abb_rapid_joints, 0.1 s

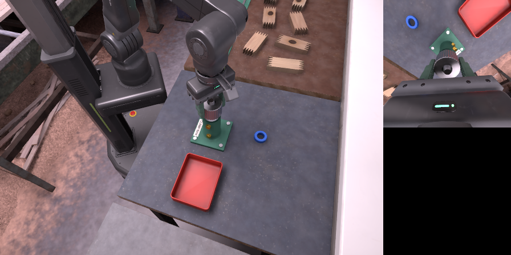R joints 55 26 79 0 75 -163, 285 -432 139, 0 0 -100, -95 -31 0, 57. Torso joints 369. Camera 182 -814 674, 5 53 -85, 97 -24 -9
MoveAbsJ [54.7,26.5,78.8,-0.1,74.7,-162.8], vmax, fine, tool0;
g_MoveTo 57.3;
Set_torso [369.0];

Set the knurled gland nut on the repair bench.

MoveAbsJ [54.8,26.4,78.5,-0.1,75.2,-162.7], vmax, fine, tool0;
g_MoveTo 45.7;
